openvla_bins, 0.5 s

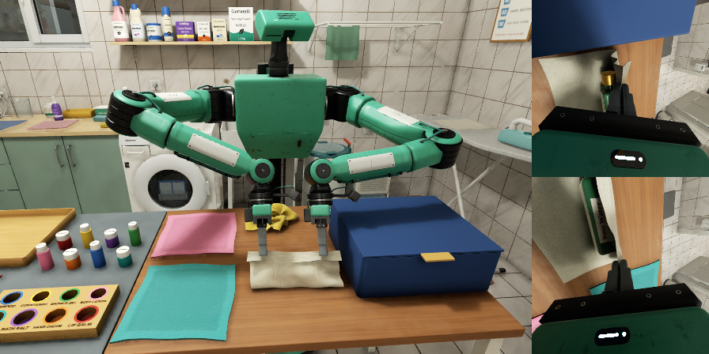R -8 194 821, 4 99 -10, 5 -10 -99, 2. L 151 195 823, 3 99 -10, -22 -9 -97, 2. Base. Camera 1391, 0 -92 -39

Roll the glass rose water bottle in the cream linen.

126 141 155 104 130 127 7 126 140 155 105 137 125 7 128 128 128
